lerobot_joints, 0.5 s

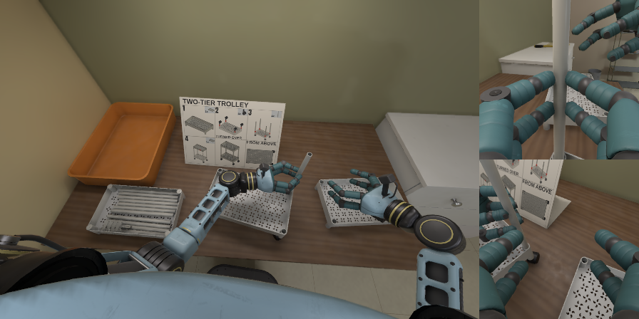R joints -28 11 24 129 66 -63 38, 416 -261 245, 71 49 -50, 57 -82 1, 70, tips 19 -43 131, 19 43 131, -19 43 131, -19 -43 131. L joints 6 -7 -20 70 96 -55 -16, 448 -133 201, 25 -97 4, -97 -25 0, 7, tips 19 12 129, 19 -11 129, -19 -11 130, -19 13 130. Torso joints 801. Base. Head 8 56. Camera 120 9 749, 55 8 -83, 14 -99 0
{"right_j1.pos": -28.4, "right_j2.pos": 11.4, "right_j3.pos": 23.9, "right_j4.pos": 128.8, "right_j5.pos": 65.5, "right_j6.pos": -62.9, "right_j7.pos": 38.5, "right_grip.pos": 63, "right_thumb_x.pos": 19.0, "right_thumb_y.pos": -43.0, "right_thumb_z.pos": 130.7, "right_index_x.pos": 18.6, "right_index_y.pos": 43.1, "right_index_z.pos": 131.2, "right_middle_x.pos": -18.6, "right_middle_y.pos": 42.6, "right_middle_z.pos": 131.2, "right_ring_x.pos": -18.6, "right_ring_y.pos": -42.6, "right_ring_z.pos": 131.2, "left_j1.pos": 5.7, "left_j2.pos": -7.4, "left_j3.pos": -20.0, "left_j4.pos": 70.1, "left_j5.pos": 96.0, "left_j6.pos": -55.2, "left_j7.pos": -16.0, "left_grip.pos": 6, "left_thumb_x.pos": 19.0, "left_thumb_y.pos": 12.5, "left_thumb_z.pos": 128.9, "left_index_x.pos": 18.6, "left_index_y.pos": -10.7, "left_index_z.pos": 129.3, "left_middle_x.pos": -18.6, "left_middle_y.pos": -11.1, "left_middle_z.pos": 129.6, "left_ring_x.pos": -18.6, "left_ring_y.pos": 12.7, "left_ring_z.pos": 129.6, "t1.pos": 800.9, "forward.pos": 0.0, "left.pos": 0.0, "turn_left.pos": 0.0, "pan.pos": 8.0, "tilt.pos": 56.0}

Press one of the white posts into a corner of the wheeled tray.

{"right_j1.pos": -28.2, "right_j2.pos": 11.5, "right_j3.pos": 23.9, "right_j4.pos": 128.7, "right_j5.pos": 65.5, "right_j6.pos": -63.0, "right_j7.pos": 38.6, "right_grip.pos": 62, "right_thumb_x.pos": 19.0, "right_thumb_y.pos": -43.2, "right_thumb_z.pos": 130.7, "right_index_x.pos": 18.6, "right_index_y.pos": 43.2, "right_index_z.pos": 130.7, "right_middle_x.pos": -18.6, "right_middle_y.pos": 42.7, "right_middle_z.pos": 131.0, "right_ring_x.pos": -18.6, "right_ring_y.pos": -42.9, "right_ring_z.pos": 131.2, "left_j1.pos": 5.7, "left_j2.pos": -7.5, "left_j3.pos": -20.1, "left_j4.pos": 69.5, "left_j5.pos": 95.7, "left_j6.pos": -55.1, "left_j7.pos": -16.2, "left_grip.pos": 0, "left_thumb_x.pos": 18.7, "left_thumb_y.pos": -5.1, "left_thumb_z.pos": 120.2, "left_index_x.pos": 18.6, "left_index_y.pos": 18.1, "left_index_z.pos": 110.5, "left_middle_x.pos": -18.6, "left_middle_y.pos": 18.8, "left_middle_z.pos": 110.7, "left_ring_x.pos": -18.6, "left_ring_y.pos": -18.0, "left_ring_z.pos": 109.8, "t1.pos": 800.4, "forward.pos": 0.0, "left.pos": 0.0, "turn_left.pos": 0.0, "pan.pos": 7.9, "tilt.pos": 56.0}
